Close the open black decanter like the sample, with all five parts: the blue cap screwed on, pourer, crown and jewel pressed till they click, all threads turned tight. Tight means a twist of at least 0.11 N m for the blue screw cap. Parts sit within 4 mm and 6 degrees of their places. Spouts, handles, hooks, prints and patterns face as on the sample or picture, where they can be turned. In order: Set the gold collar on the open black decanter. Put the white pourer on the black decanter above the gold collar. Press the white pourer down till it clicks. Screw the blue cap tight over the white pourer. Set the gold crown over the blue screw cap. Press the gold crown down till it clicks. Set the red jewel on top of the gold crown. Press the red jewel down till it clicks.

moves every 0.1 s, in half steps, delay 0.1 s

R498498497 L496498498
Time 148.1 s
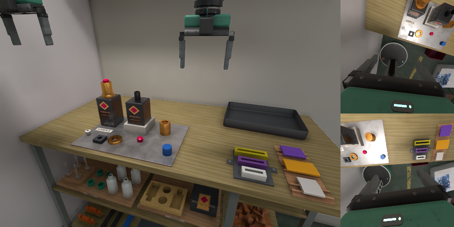C525 R523522375500600500598500479110e535441285 L395506393500600501598500478110e334382375

B500497501
B500490502
B500479504
B500469506
B500459507
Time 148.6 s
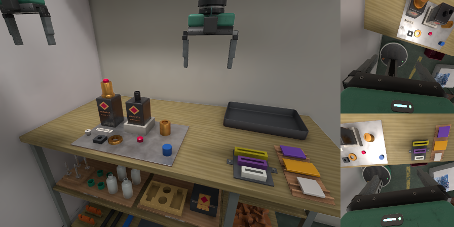C525 R529521375500600500598500481110e542441285 L400506392501600500598499479110e341382373

R505500497 B500452508
B501446510
B501442511
B501440511
L497500499 B500440511
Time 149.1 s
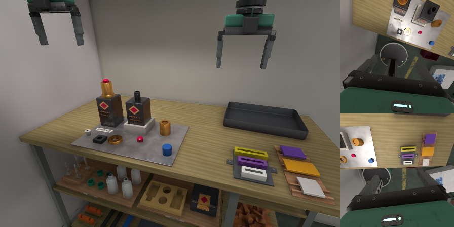C525 R555522375500600500599500484110e571441286 L426506387500600500599500483110e366382367

B501442511
B501446510
B500451509
B500457508
B500466506
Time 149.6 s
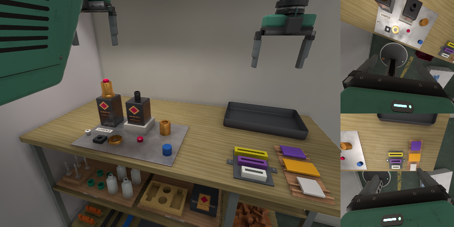C525 R579522376500600500599500488110e598441288 L450506383500600500599500487110e390382361

B500477504
B500487502
hold
hold
hold
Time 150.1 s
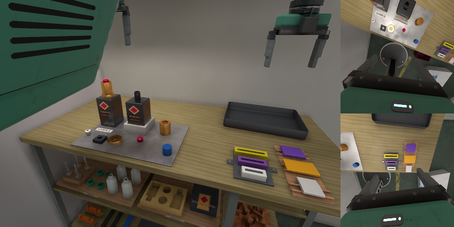C525 R584521376500600500599500488110e604440289 L455506383500600500599500487110e396382360

hold
hold
R502500496
hold
hold
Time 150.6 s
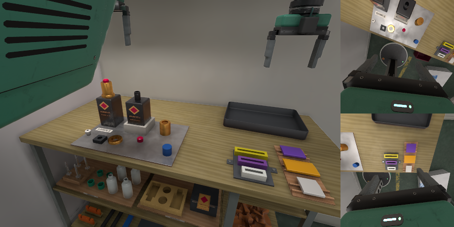C525 R585522376500600500599500488110e604441288 L456506383500600500599500487110e397382360

hold
hold
L496512500500498500464
L494530506500494500500
L489554512500482500500
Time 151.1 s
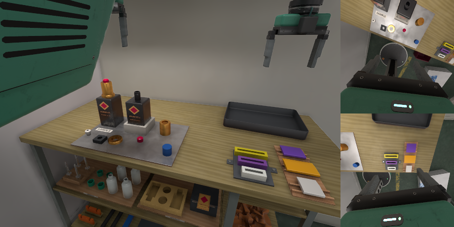C525 R584522376500600500599500488110e604441288 L455509383500600500599500489075e398384361

L484570520500472500500
L481586522500468500500e539550546
L480594525500468500500e525564562
L479598523500468500500e508578576
L480596525502468499500e484590583
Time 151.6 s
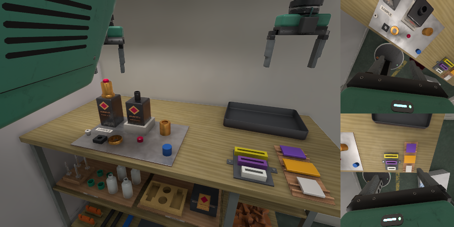C525 R584522376500600500599500488110e604441288 L451532390500600499599500517074e405398375

L481598522502468499500e471602585
L481598522501468502500e465608579
L482598523501468502500e466612569
L483596525502468499500e470610557
L482598523502468499500e474612548
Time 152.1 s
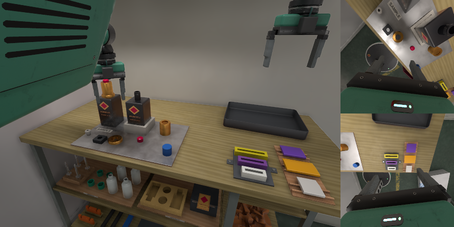C525 R584522376500600500599500488110e604441288 L447559397500600499589500545074e397426394

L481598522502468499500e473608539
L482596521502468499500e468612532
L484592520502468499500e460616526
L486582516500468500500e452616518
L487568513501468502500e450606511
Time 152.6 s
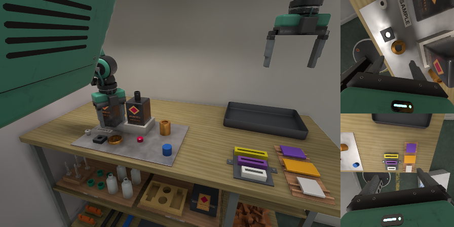C525 R584522376500600500599500488110e604441288 L443584403500600499572501569074e387455402

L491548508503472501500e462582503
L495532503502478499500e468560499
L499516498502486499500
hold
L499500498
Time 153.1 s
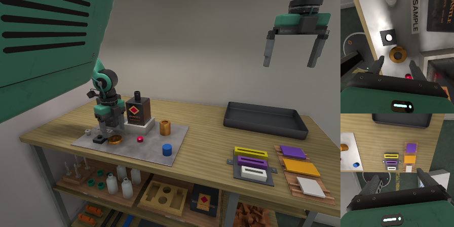C525 R584522376500600500599500488110e604441288 L442592404500600500559500581074e380468402

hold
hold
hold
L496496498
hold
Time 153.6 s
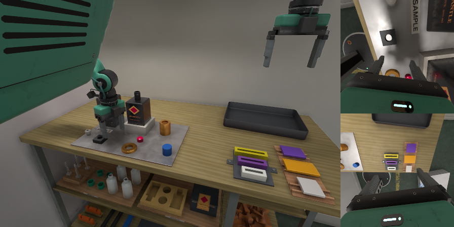C525 R584522376500600500599500488110e604441288 L442592404500600500559500580074e380468402

hold
L498498497
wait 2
L506498491500490500500e494520499
L517498482499480498500e489534498
L529500472499472498500e491542496
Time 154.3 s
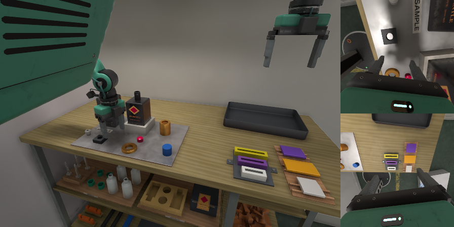C525 R584522376500600500599500488110e604441288 L444592402500600500554500584074e378471402

L538498466500468500500e497548495
L545500459500464500500e505560492
L549500457500464500500e512552492
L544500460500464500500e525540494
L536498467500464500500
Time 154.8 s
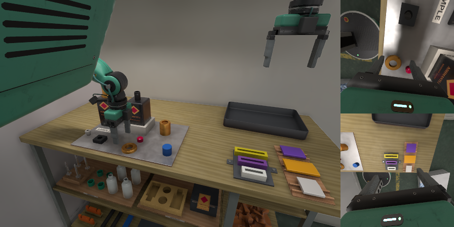C525 R584522376500600500599500488110e604441288 L455592393500600499524501597074e380483401

L525498477502466499500
L515498483502470499500
L507498488500480500500
hold
hold
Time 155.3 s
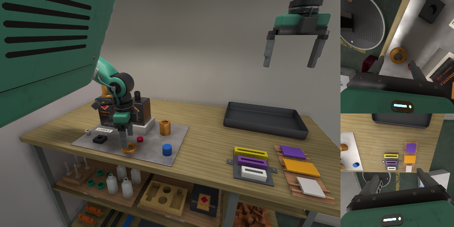C525 R584522376500600500599500488110e604441288 L459592389500600500502500600074e383485400

hold
L498514501
L499530503
L499536503
L498532501
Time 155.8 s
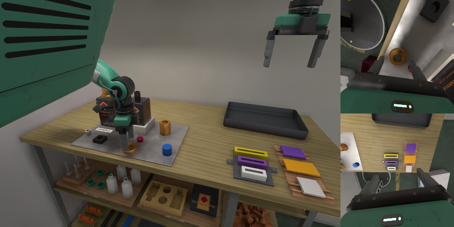C525 R584522376500600500599500488110e604441288 L460597390500600500503500600074e384489399

L497526499
L496518498
L497508499
hold
hold
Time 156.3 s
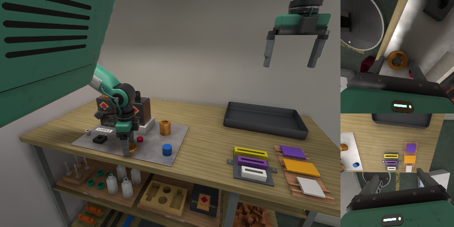C525 R584522376500600500599500488110e604441288 L460601390500600500503500600074e385492398

L499498498502500499460
L499498498500500500460
L498498497500502500460
L499498498500500500490
L497496499500500500490
L497482499500496500490
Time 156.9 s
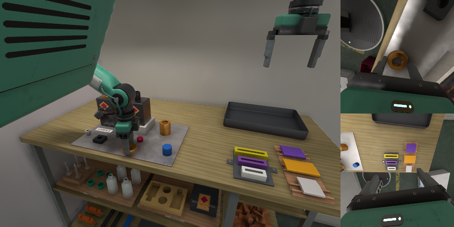C525 R584522376500600500599500488110e604441288 L460601390500600500503500600059e385492398

L497462499502490499500
L499434506502482499500e490458511
L500412512500476500500
L502396525498472501500
L502394537498472501500
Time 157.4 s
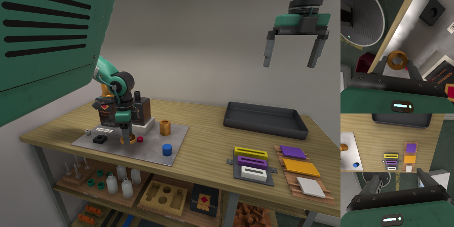C525 R584522376500600500599500488110e604441288 L460586392500600500489500599059e380481401

L503398550500472500500
L505404561500472500500
L506412572500472500500
L507420581500472500500
L508428587501472502500e508464502
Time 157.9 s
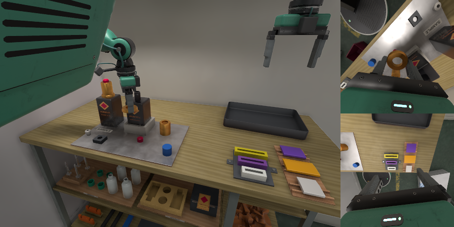C525 R584522376500600500599500488110e604441288 L462561408500600500463500593059e376468402

L508438590501472502500e518468503
L508460583502472499500
L506484569502472499500
L503508546502474499500
L500522519500480500500
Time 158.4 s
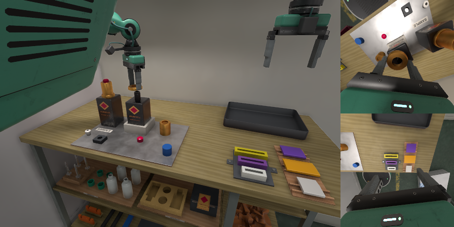C525 R584522376500600500599500488110e604442288 L464550430500600500441500580059e380465402

L498518504501488502500
hold
L498498497
hold
L496500498
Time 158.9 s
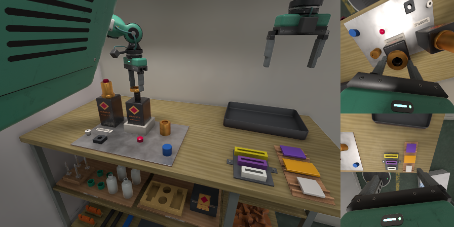C525 R584522376500600500599500488110e604442288 L464554431499600500435499576059e382466402

L496504500
L496508500
L497510499
L498510497
L498514497
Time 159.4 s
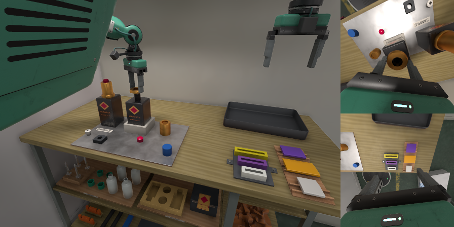C525 R584522376500600500599500488110e604442288 L464556431499600500435499576059e382468402

L498520497
L499528498
L497532499
L496526498
L498518497501500497500
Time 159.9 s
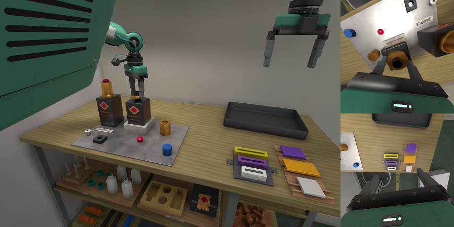C525 R584522376500600500599500488110e604442288 L464563431499600500435499576059e383472402

L498510497
L499504498
hold
L499502498
hold
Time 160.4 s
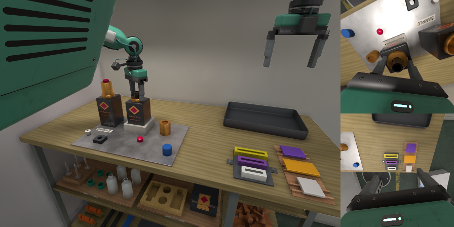C525 R584522376500600500599500488110e604442288 L464565431500600500435500576059e383473402

hold
L497498499
hold
hold
L498498497
L498498497500500500510
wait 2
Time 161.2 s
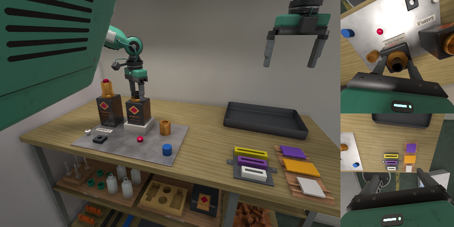C525 R584522376500600500599500488110e604442288 L464565431500600500435500576069e383473402

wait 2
L496490498
L492478495
L470472491
L443476484
L417490477500496500500
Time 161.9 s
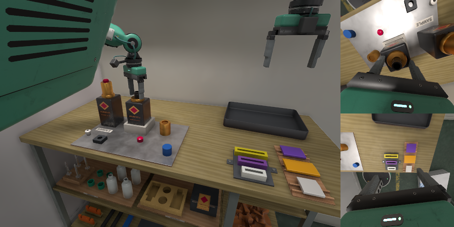C525 R584522376500600500599500488110e604442288 L461561430500600500435500576069e376470402

L403502474500492500500
L397510473500484500500
L397516473498474501500
L399522472498468501500e419500478
L402530472500468500500e422502474
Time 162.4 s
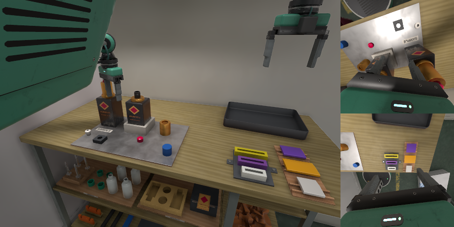C525 R584522376500600500599500488110e604442288 L435563424500600500424500565069e352468398

L407542474500468500500
L413554475500466500500
L427570478500466500500
L443578484500468500500
L460578490499468503500
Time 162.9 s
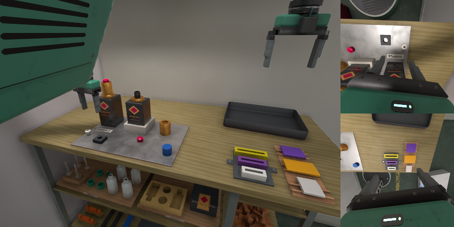C525 R584522376500600500599500488110e604441288 L413577418501600500408500540069e338475391

L477570493501466502500e506538498
L490554495500468500500
L495538496500474500500
L499518498500484500500
hold
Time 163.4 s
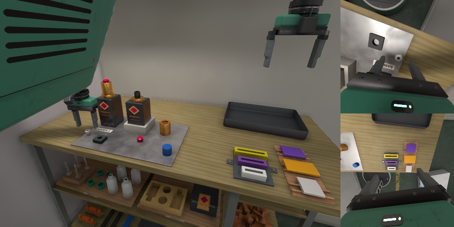C525 R584522376500600500599500488110e604442288 L409592417500600500401500514069e339483390

L497500499502498499500
hold
hold
L494508502500500500469
L489518502
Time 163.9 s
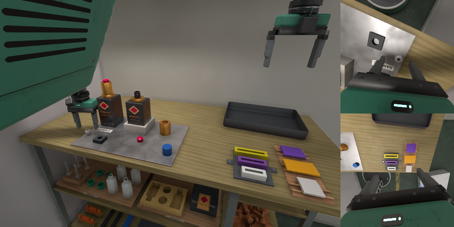C525 R584522376500600500599500488110e604442288 L409593417500600500401500512069e339483390

L491522501
L494518499
L498514497
L499510498
L499506498
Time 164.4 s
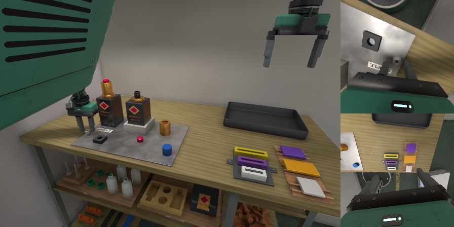C525 R584522376500600500599500488110e604442288 L408598417500600500401500512038e339486390

hold
hold
hold
L499498498500500500462
hold
hold
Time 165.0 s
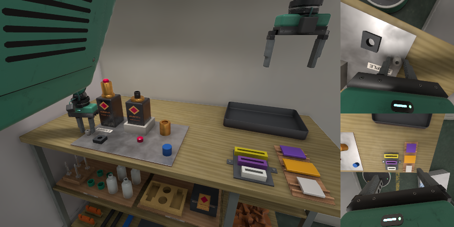C525 R584522376500600500599500488110e604442288 L408599418500600500401500512025e340486390

hold
L497490499
L499474498
L504452500
L515432502
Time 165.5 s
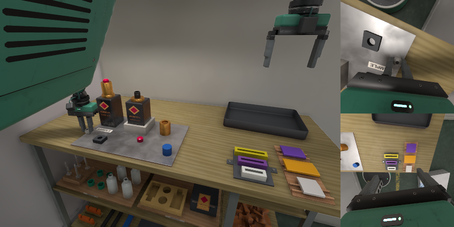C525 R584522376500600500599500488110e604442288 L408595418500600500401500512023e338484390

L530418507e508458512
L548412512e525452520
L565414516
L573422518
L580428518
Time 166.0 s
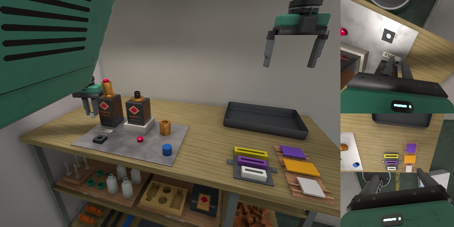C525 R584522376500600500599500488110e604442288 L420574421500600500401500512023e345473395

L583434518
L584436520
L586440519
L588442520
L589446521e582480517
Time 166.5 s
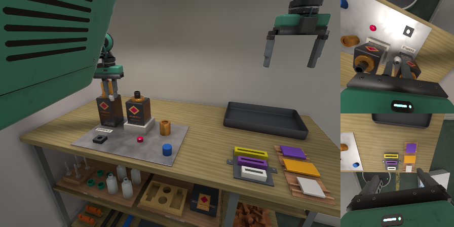C525 R584522376500600500599500488110e604442288 L443557426500600500401500512023e362467400

L584456520e582484514
L573464518
L555482512
L536496508
L517508501
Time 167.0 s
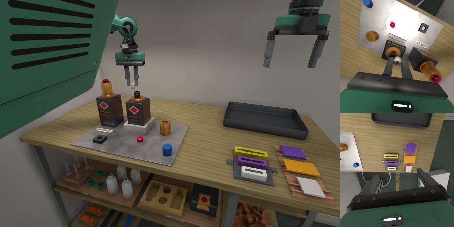C525 R584522376500600500599500488110e604443288 L463549431500600500401500512023e379465402

L504504500
hold
hold
Re499484510 L497506499
L497512499
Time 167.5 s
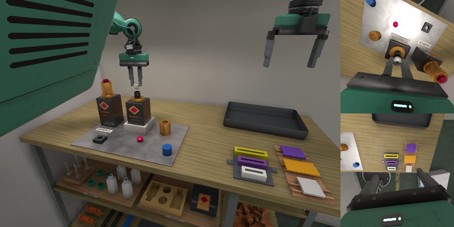C525 R584522376500600500599500488110e604442288 L464550431500600500401500512023e380466402

L497512499
L497510499
L497506499
L498508497
L498510497
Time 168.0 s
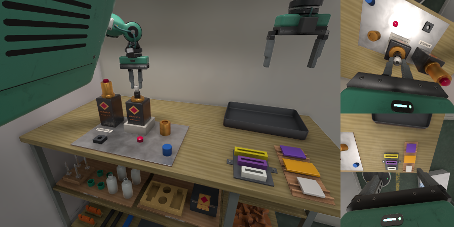C525 R584522376500600500599500488110e604441288 L464553431500600500401500512023e381467402

L496510498
L497508499
L497506499
L498504497
hold
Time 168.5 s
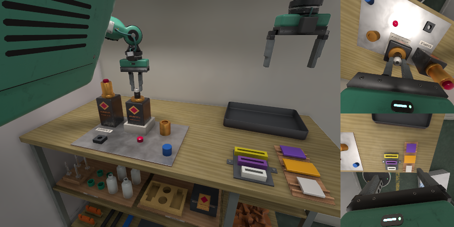C525 R584522376500600500599500488110e604441288 L464555431500600500401500512023e381469402

hold
L496500498500500500510
L496500498500500500508
hold
hold
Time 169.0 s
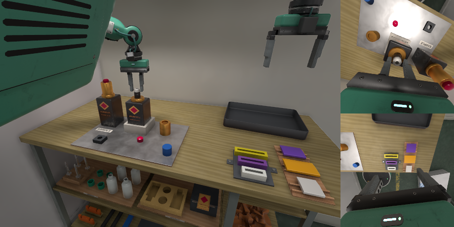C525 R584522376500600500599500488110e604441288 L464556431500600500401500512031e381469402

L499492498
L499484498
L499478498
L497478499
L497482499
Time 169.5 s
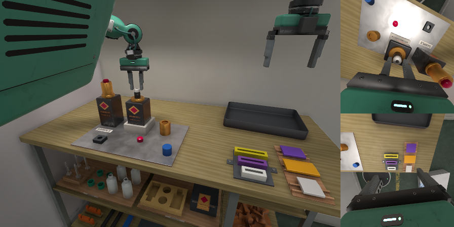C525 R584522376500600500599500488110e604441288 L464553431500600500401500512031e381467402

hold
hold
hold
L499498498500500500475
hold
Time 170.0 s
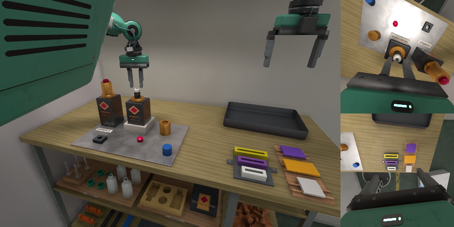C525 R584522376500600500599500488110e604441288 L464551432500600500401500512028e381466402

hold
L496498498
L496500498
L496506498
L498514497
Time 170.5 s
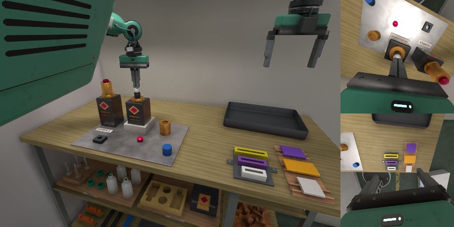C525 R584522376500600500599500488110e604441288 L464552432500600500401500512003e380467402

L499520498
L499524498
L498534497
L499540498
L499546498
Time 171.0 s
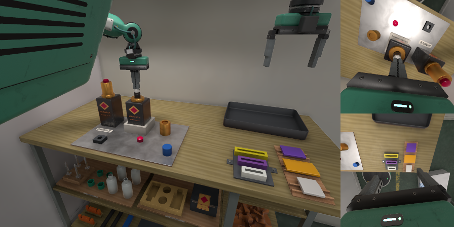C525 R584521375500600500599500488110e604441289 L464553432500600501401500511003e381468402

L499548498
hold
L498540497
L496524498
L499508498
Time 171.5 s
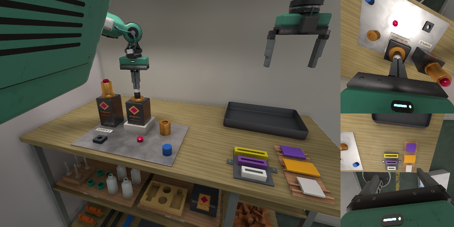C525 R584522376500600500599500488110e604441289 L464553432500600500401500512003e381468402

L499488498
L498480497
L497482495
hold
hold
